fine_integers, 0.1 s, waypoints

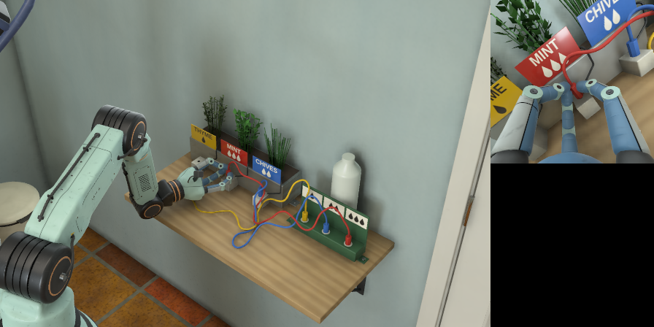R 586 346 57, 100 4 -2, 0 -43 -90, 8, tips 0 -12 145, 12 9 146, -7 -6 140. Base. Camera -115 -1028 1290, 38 69 -62, 87 -49 0
58552,34627,5706,-15598,9348,-14876,820,0,-1212,14465,1243,853,14565,-661,-626,13993,0,0,0

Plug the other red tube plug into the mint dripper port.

58646,34798,3977,-15719,9472,-14645,4535,0,2374,11458,-3080,-1758,9615,2904,-1693,10142,81,-31,2
